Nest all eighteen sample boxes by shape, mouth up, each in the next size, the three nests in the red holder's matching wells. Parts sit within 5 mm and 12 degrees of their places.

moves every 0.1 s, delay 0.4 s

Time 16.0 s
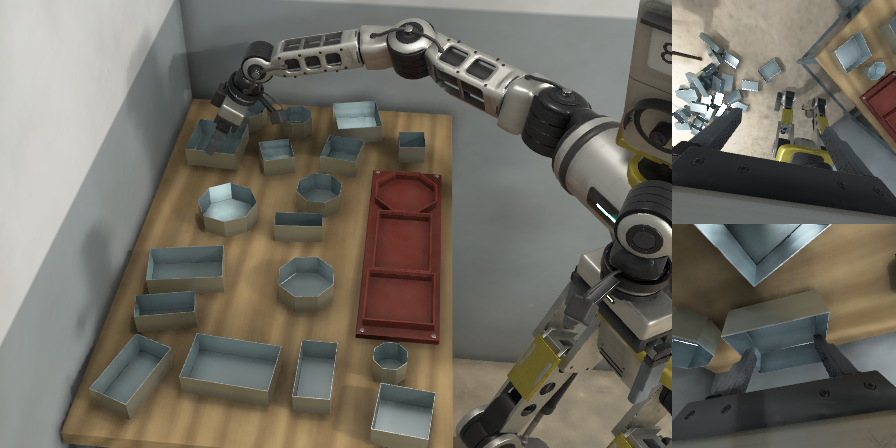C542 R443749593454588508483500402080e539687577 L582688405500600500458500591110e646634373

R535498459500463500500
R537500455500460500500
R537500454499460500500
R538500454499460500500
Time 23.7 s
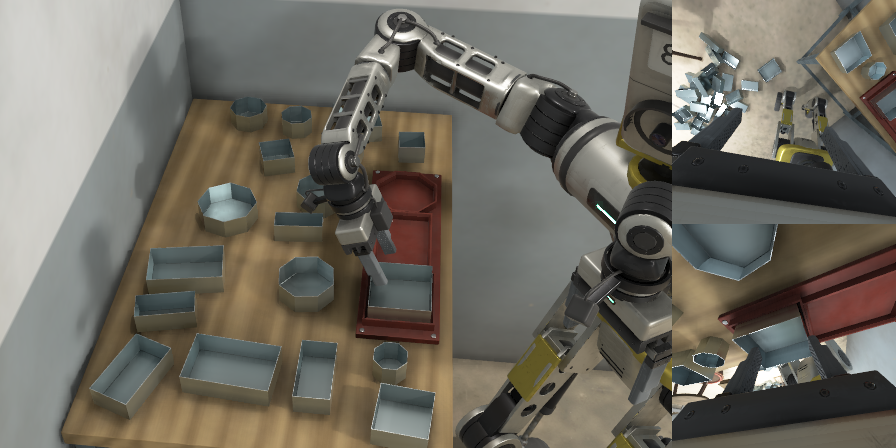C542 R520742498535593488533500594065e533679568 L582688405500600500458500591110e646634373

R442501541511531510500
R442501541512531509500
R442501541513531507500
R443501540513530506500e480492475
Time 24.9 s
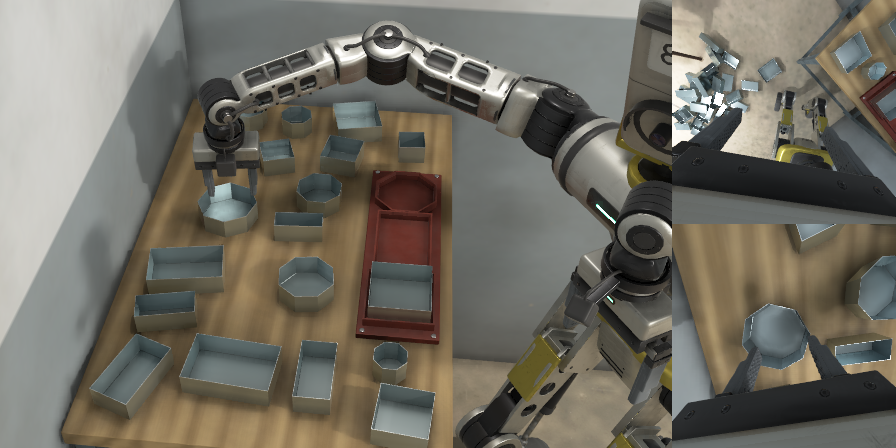C542 R455744545501599516600499500065e524680554 L582688405500600500458500591110e646634373

R500507499
R500514499
R500519499500501500500
R500519500
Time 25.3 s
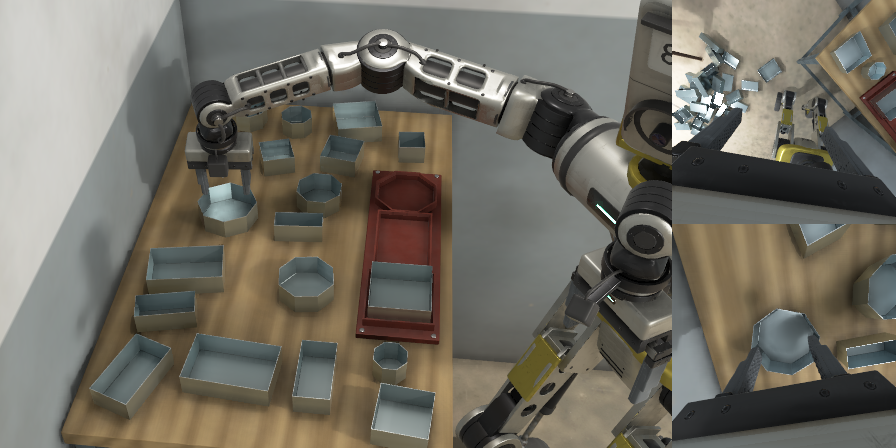C542 R454744545500598517600500499065e523680553 L582688405500600500458500591110e646634373

R500516500
R500510500500499501526
R500505500
R500501500500500500500
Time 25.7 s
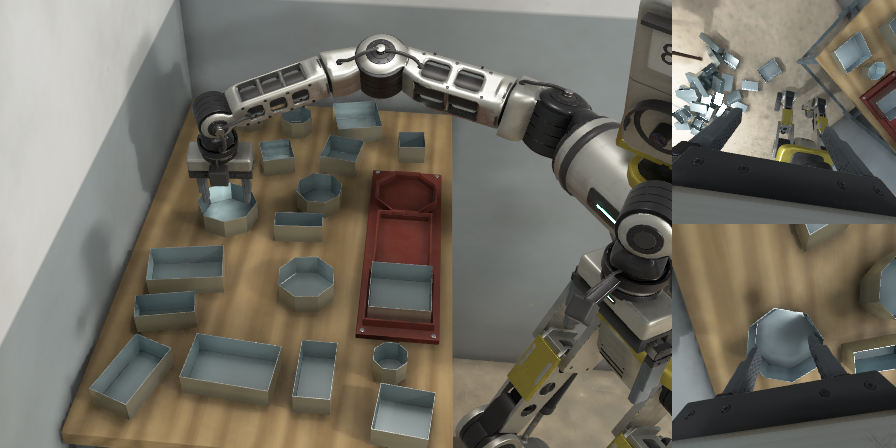C542 R454751545501598517600500498065e522684552 L582688405500600500458500591110e646634373

hold
hold
hold
hold
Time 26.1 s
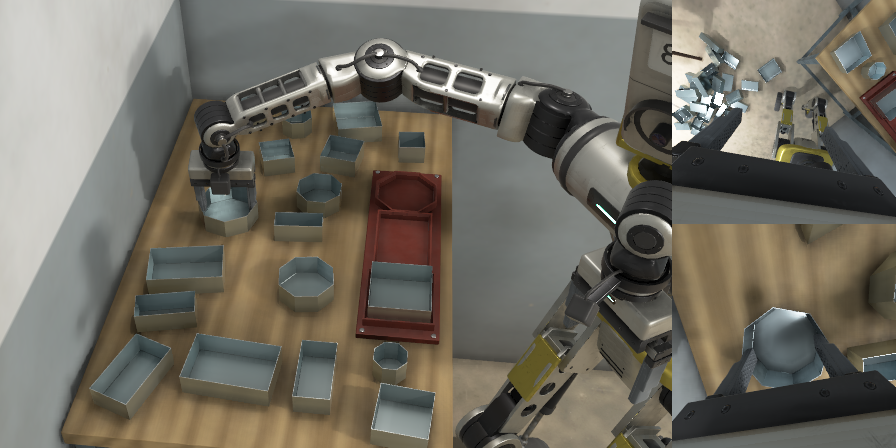C542 R454754545500598517600500498080e522685552 L582688405500600500458500591110e646634373

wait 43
R500499500
R500493500
R500484500
R505473501500502500500
R512467502500505500500
R527471503500512500500
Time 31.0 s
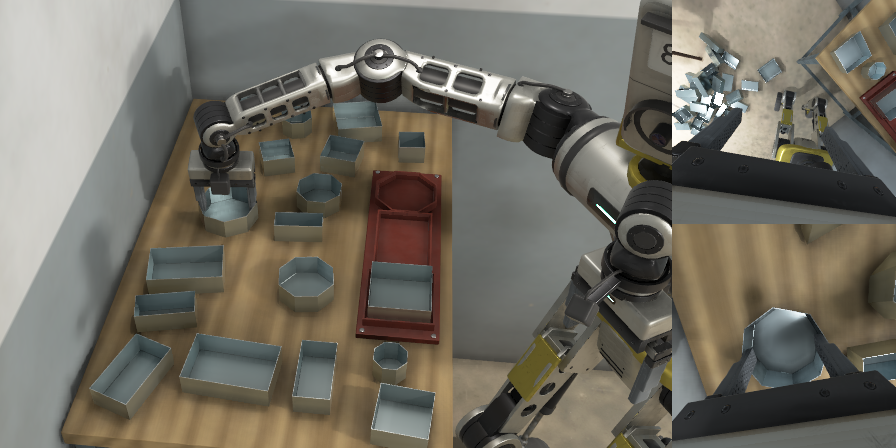C542 R454754545500598517600500498080e523684552 L582688405500600500458500591110e646634373

R543479505500519500500
R555489508500524499500
R561496508500526499500
R564500508500527499500
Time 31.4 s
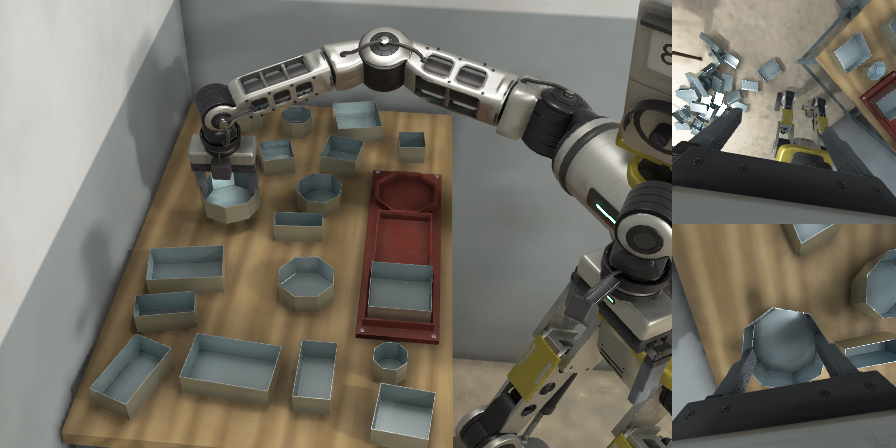C542 R457742545501598517600501493080e527678559 L582688405500600500458500591110e646634373

R565500508499528499500
R565500508499528499500
R564501508500528499500
R564501508500528499500
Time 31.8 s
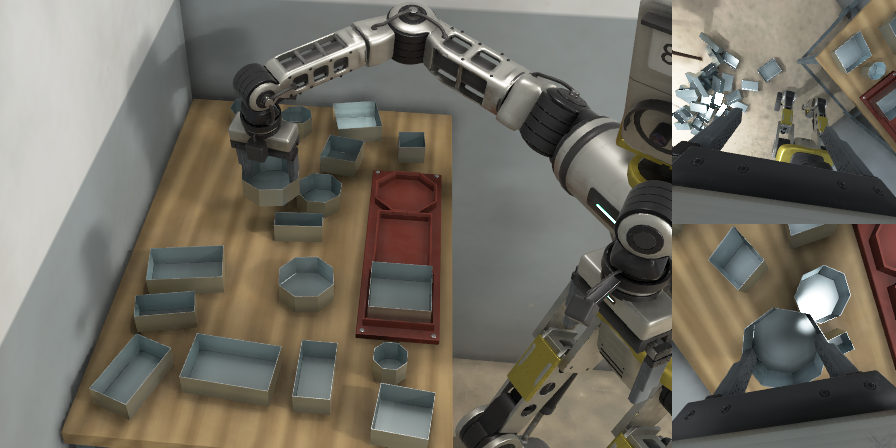C542 R481738548506598516591501459080e542681579 L582688405500600500458500591110e646634373

R564500508500528499500
R561500508500526499500e550520514
R556500508500524499500e551509511
R542500506500518498500e541500508
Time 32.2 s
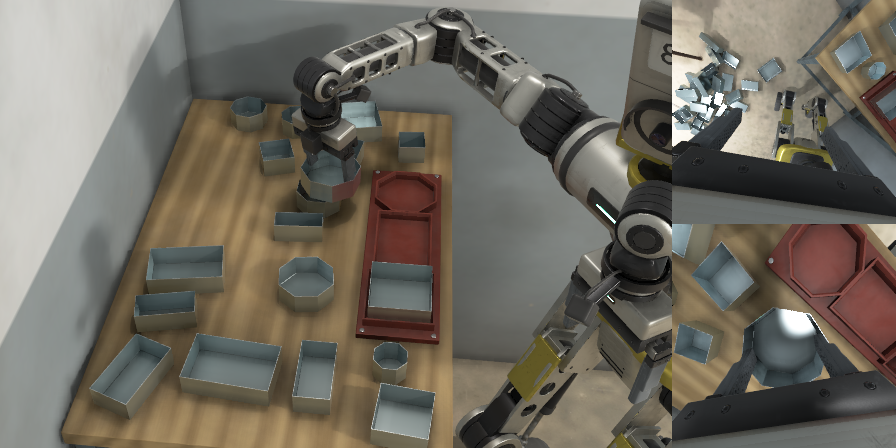C542 R509738552512599512567501426080e561693591 L582688405500600500458500591110e646634373

R527500504500512498500e528497505
R512500502500506499500e513496502
R504500501
hold
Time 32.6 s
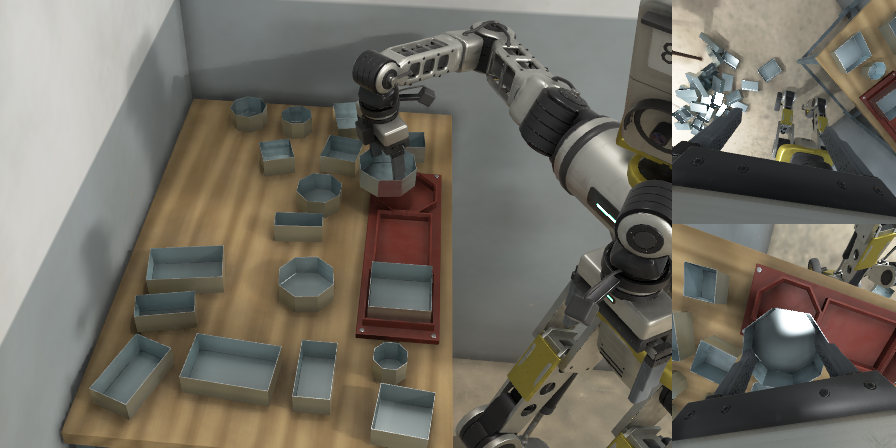C542 R533739556515599506536501407080e582699596 L582688405500600500458500591110e646634373

hold
hold
hold
hold
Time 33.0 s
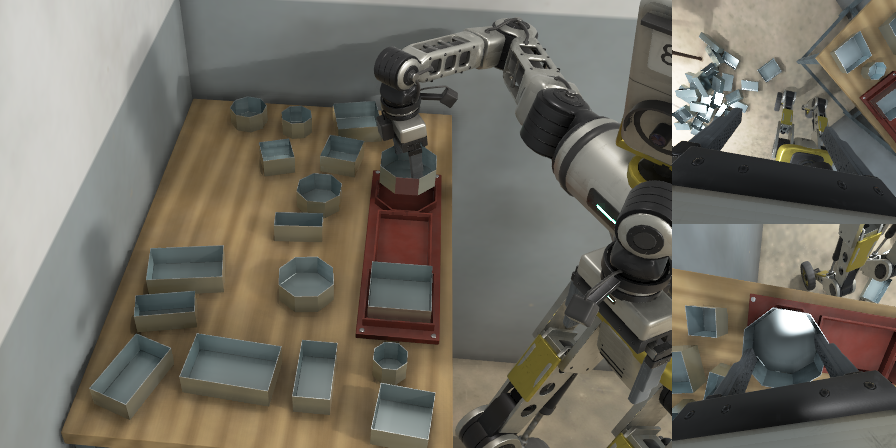C542 R538739556516599505529500404080e586698597 L582688405500600500458500591110e646635373

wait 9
R500504500
R500509501
R501517501e505491501
R501523501e504485501
R500523501e502486501
R499519500
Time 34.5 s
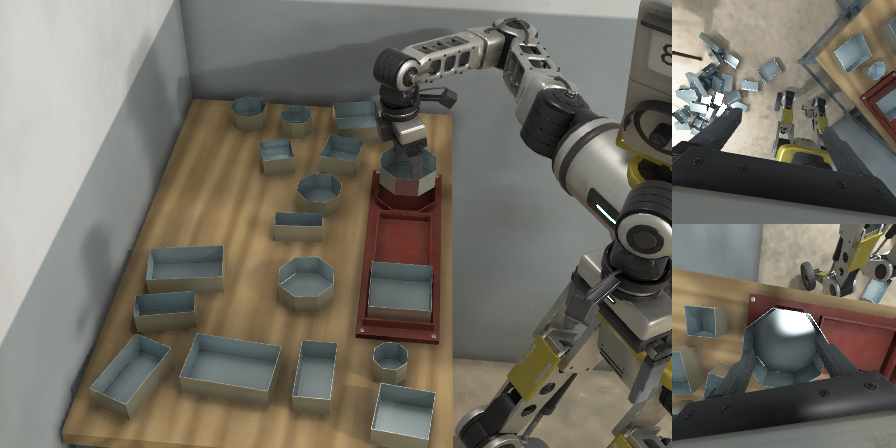C542 R538741556516599505529500404080e586698597 L582688405500600500458500591110e646634373

R500512500500500500500
R500506500500500500490
R500501500500500500490
R500501500500500500490
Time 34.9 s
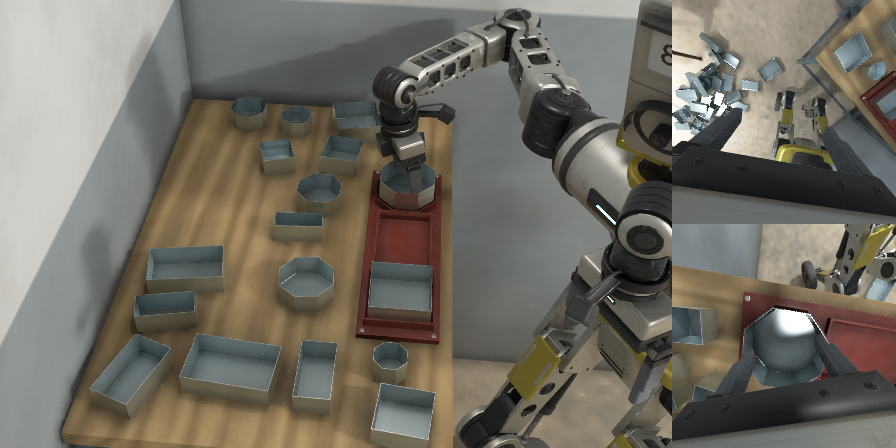C542 R538750557516599505529500404080e587693597 L582688405500600500458500591110e646634373

R500500500500500500492
hold
hold
R500498500
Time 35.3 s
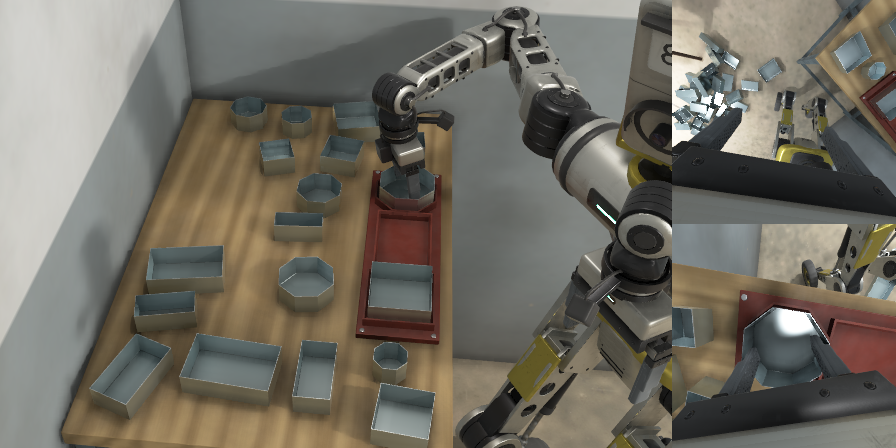C542 R538752557517598505529500404061e587693597 L582688405500600500458500591110e646634373

R500487500
R499477498500500500490
R495479493
R488488485500499500500
R478496473500498500500
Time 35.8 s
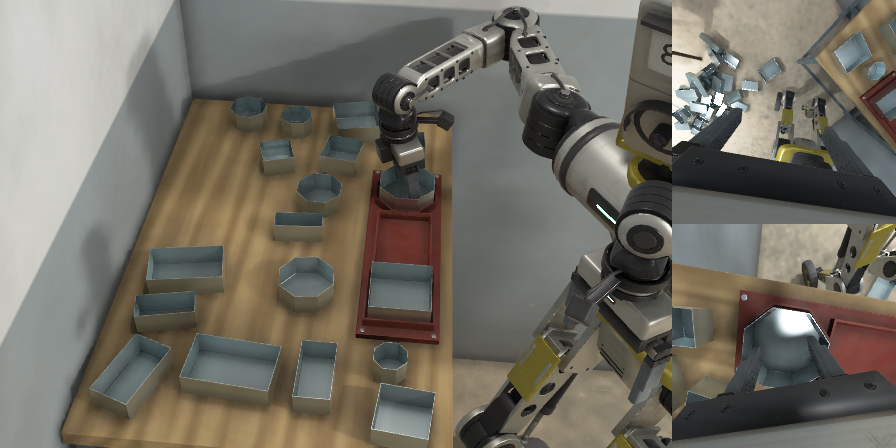C542 R538751557517598505529500404062e587693597 L582688405500600500458500591110e646634373

R469499461500498499500
R463500453500497499500
R461500450500497500500
R461500449500497501500
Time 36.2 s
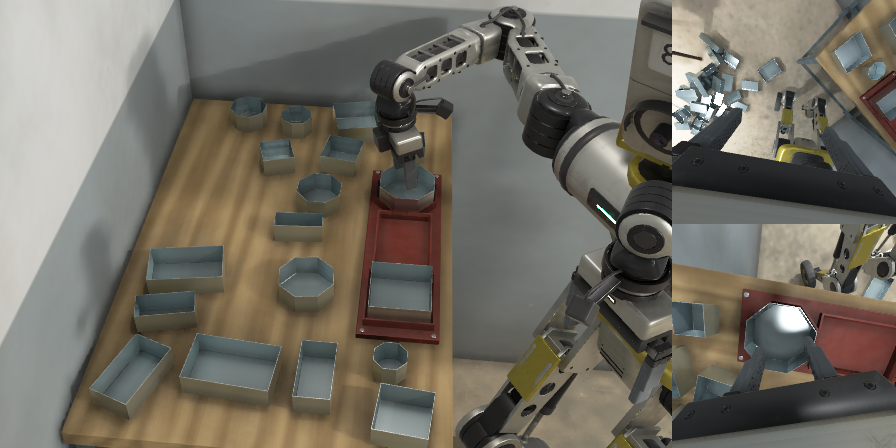C542 R534743552516599505530500405052e577692596 L582688405500600500458500591110e646634373

R461500449499497501500e445492462 Le500499500
R460500449499497500500e450491458
R460500450500497501500e455493454
R462502452500497501500e462495453
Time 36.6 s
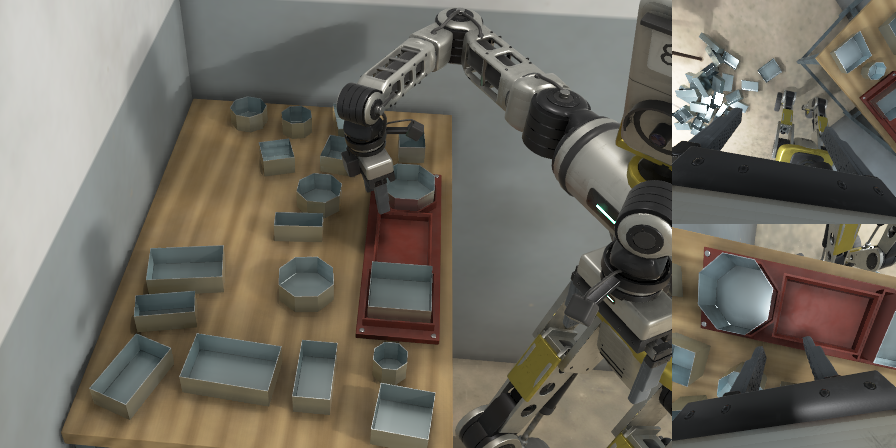C542 R519743532517598506534500406052e549689585 L582688405500600500458500591110e646634373

R465502456499497501500
R473502468
R483502480500499501500
R492502492
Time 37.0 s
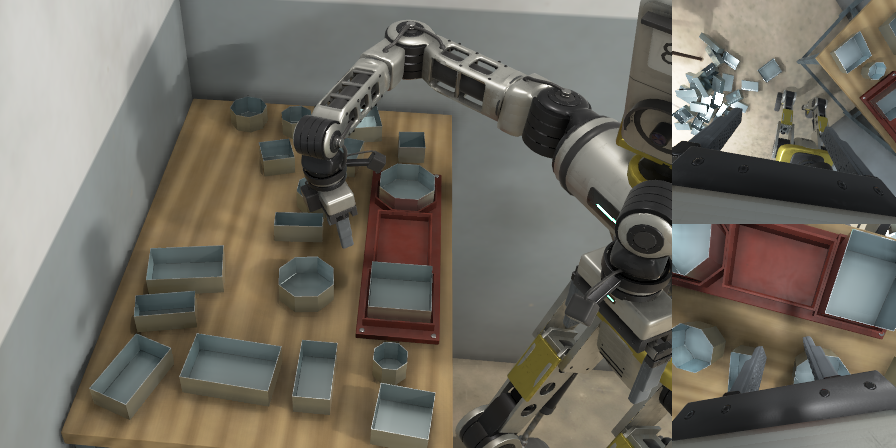C542 R502743510517598507538500407052e529686565 L582688405500600500458500591110e646634373

R497501498
hold
hold
hold
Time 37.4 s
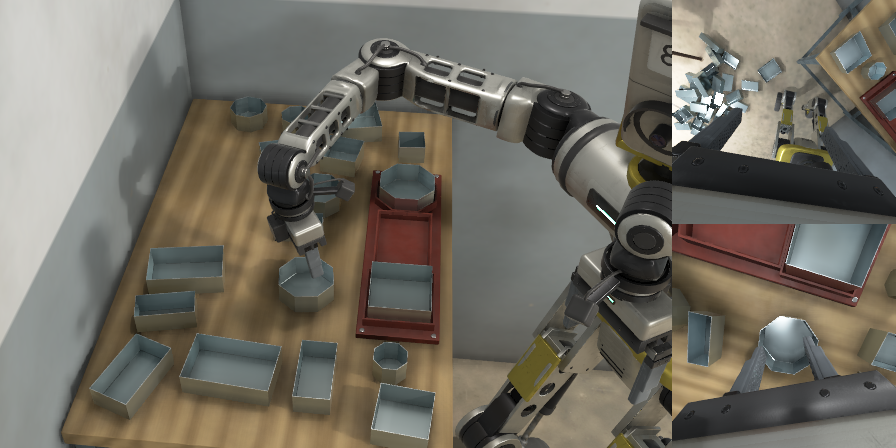C542 R493744497516598507540500408052e523686554 L582688405500600500458500591110e646634373

hold
R500500501
hold
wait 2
R500507500
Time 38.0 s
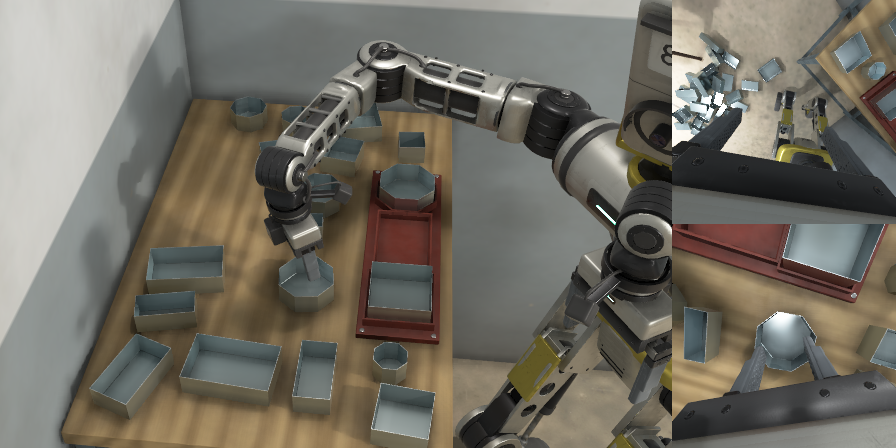C542 R492744497516599507540500408052e523686554 L582688405500600500458500591110e646634373

R500514500
R500519499
R500520499
R500516500499500500500
R500511500499500500528
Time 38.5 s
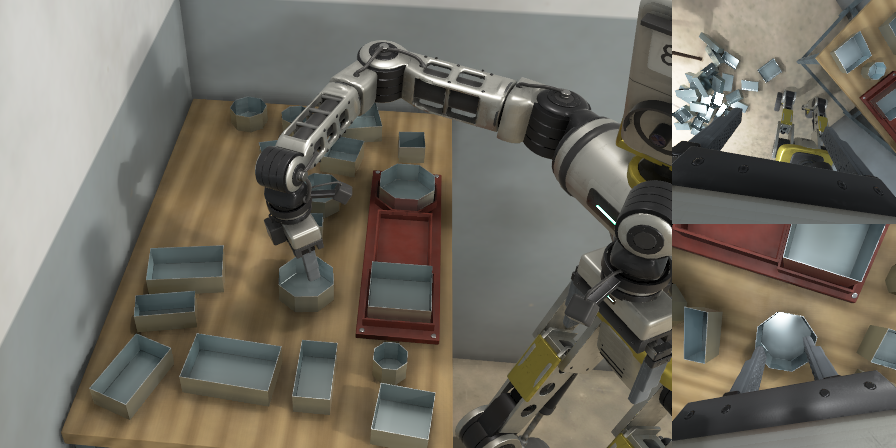C542 R492746498516599507540500408052e523687554 L582688405500600500458500591110e646635373

R500505500
hold
hold
hold
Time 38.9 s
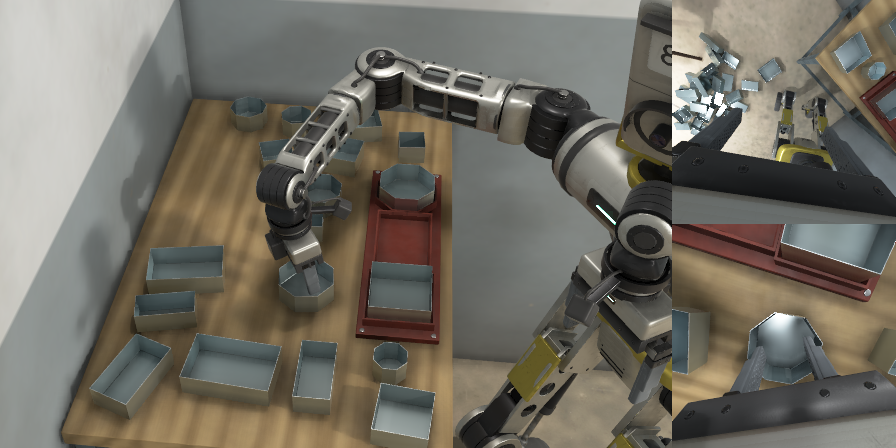C542 R492754497516599506540500408052e523690554 L582688405500600500458500591110e646635373

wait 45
R500499500
R500492500
R501483501
R503473504
R507468509
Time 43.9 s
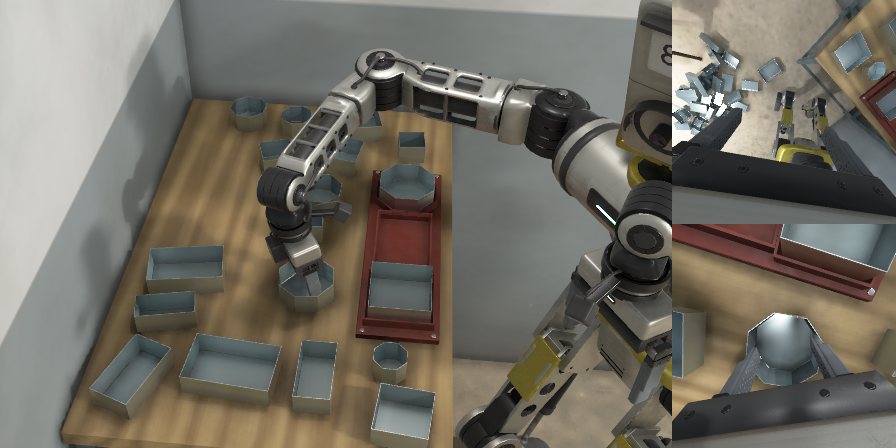C542 R492754497516599506540500408069e523690554 L582688405500600500458500591110e646635373

R516471521500501500500
R527479535500502499500
R535489546500503499500
R540496552501503500500
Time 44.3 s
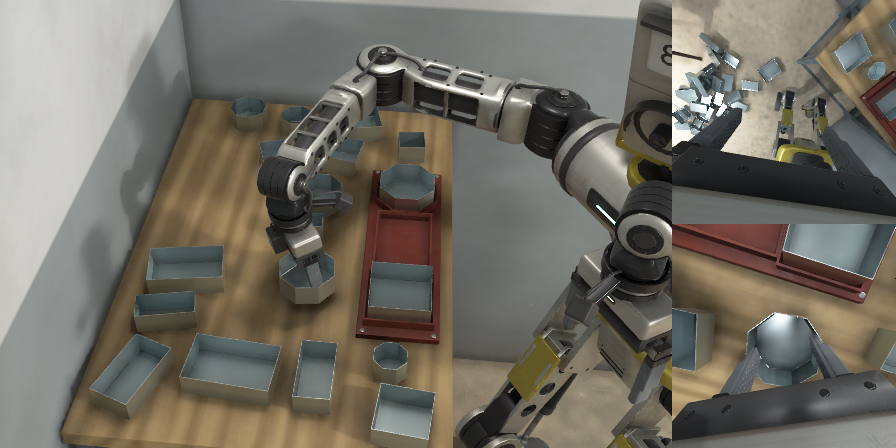C542 R493746498516599506540499408069e524687557 L582688405500600500458500591110e646634373

R542500554501503500500
R542500554500503499500
R542500554500503499500
R543501554500503499500
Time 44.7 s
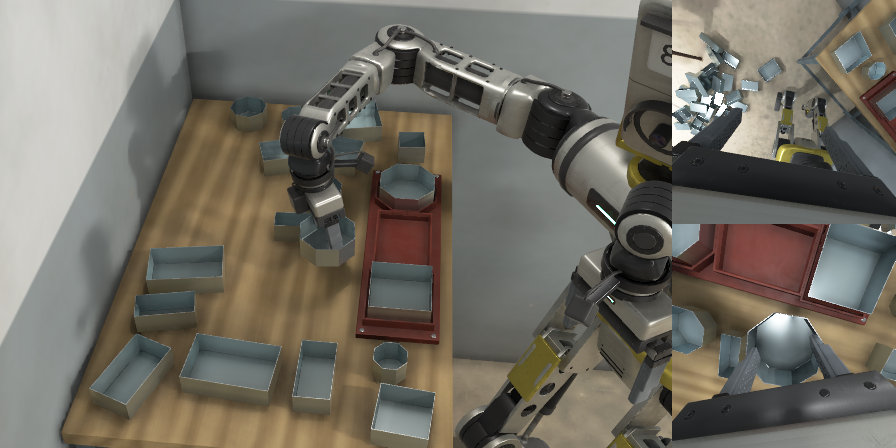C542 R505738514516599506537499407069e538687575 L582688405500600500458500591110e646635373

R541501551500503499500e567511524
R537500547501503499500
R527500535e548503509
R518500523e533495505
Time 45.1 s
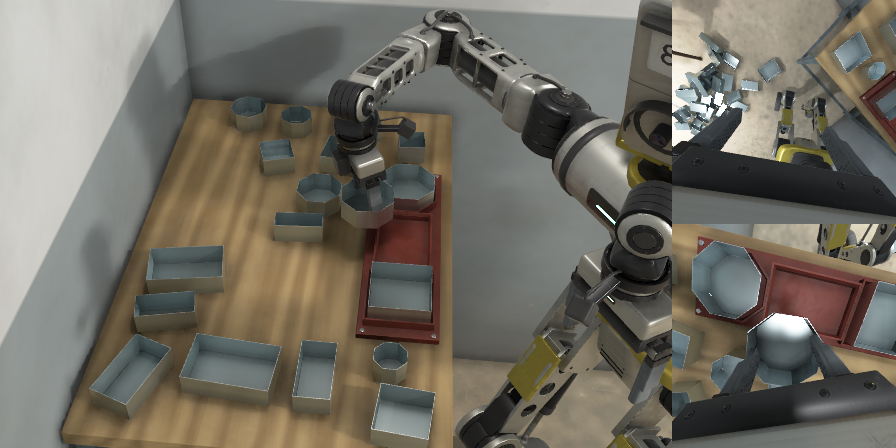C542 R523738538516599505533499406069e564690592 L582688405500600500458500591110e646635373

R508500511
R502500504500501500500
R500500501500501500500
R500500500
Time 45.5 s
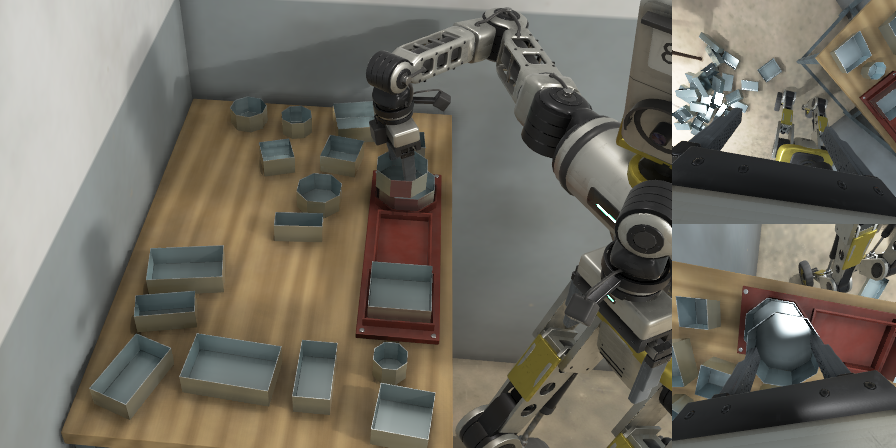C542 R537738555516599505530499405069e585692597 L582688405500600500458500591110e646634373

hold
hold
hold
hold
